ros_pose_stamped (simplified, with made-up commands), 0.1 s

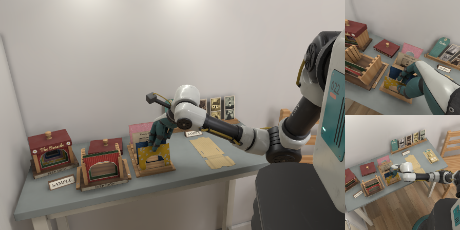R 453 -385 94, 29 26 -92, 47 -88 -10, 8, tips 15 35 124, 24 59 126, 7 58 125, -10 41 66, -21 39 60. Base. Camera 235 369 526, 18 -91 -38, -98 -19 -2
pose: {position: {x: 0.4535, y: -0.3851, z: 0.0942}, orientation: {x: -0.953, y: -0.231, z: -0.173, w: 0.095}}
gripper: {position: 0.0085}
thumb: {thumb_x: 0.0151, thumb_y: 0.0350, thumb_z: 0.1243}
index: {index_x: 0.0242, index_y: 0.0586, index_z: 0.1256}
middle: {middle_x: 0.0068, middle_y: 0.0584, middle_z: 0.1252}
ring: {ring_x: -0.0099, ring_y: 0.0405, ring_z: 0.0658}
little: {little_x: -0.0211, little_y: 0.0389, little_z: 0.0597}
base: {forward: 0.0000, left: 0.0000, turn_left: 0.000}

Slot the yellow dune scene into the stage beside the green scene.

pose: {position: {x: 0.4538, y: -0.3843, z: 0.0936}, orientation: {x: -0.953, y: -0.231, z: -0.173, w: 0.095}}
gripper: {position: 0.0000}
thumb: {thumb_x: 0.0151, thumb_y: 0.0400, thumb_z: 0.1243}
index: {index_x: 0.0242, index_y: 0.0527, index_z: 0.1256}
middle: {middle_x: 0.0068, middle_y: 0.0534, middle_z: 0.1252}
ring: {ring_x: -0.0100, ring_y: 0.0403, ring_z: 0.0651}
little: {little_x: -0.0209, little_y: 0.0388, little_z: 0.0597}
